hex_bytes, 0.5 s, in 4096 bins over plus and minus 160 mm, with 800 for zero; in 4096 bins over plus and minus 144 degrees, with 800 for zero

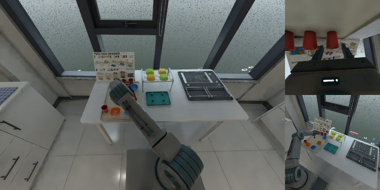R -265 721 799, -30 59 75, -92 1 -38, 60. Base. Camera 790, 0 75 66, 100 0 0

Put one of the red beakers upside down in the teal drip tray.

83C8009637FD7FF805746800800800
